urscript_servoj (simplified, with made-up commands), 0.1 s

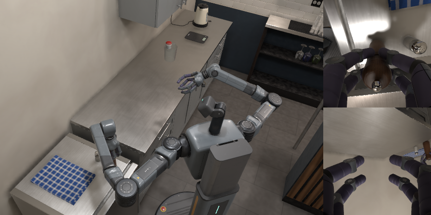R joints 87 66 -72 119 119 -54 -116, 622 -57 1154, 21 79 -57, -97 26 0, 49, tips 22 -34 176, 22 34 176, -22 34 176, -22 -34 176. L joints 88 128 -86 124 -88 91 31, 303 527 973, 0 0 -100, 82 58 0, 5, tips 23 11 174, 22 -14 174, -22 -22 175, -22 22 176. Torso joints 608. Camera -801 678 2449, 67 -28 -69, -33 -94 7
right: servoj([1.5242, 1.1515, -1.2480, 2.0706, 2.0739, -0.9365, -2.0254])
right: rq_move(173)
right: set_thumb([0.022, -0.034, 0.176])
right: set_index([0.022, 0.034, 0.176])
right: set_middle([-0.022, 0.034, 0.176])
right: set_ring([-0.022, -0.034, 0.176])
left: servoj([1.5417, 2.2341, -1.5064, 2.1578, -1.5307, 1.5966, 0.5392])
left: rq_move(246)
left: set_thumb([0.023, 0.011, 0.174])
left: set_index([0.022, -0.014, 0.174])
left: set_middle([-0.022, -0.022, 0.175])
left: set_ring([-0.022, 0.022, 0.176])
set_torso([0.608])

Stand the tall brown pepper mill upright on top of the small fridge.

right: rq_move(172)
left: servoj([1.5420, 2.2361, -1.5042, 2.1601, -1.5291, 1.5989, 0.5394])
left: rq_move(255)
left: set_thumb([0.022, -0.004, 0.167])
left: set_index([0.022, 0.009, 0.163])
left: set_middle([-0.022, 0.005, 0.164])
left: set_ring([-0.022, -0.006, 0.164])
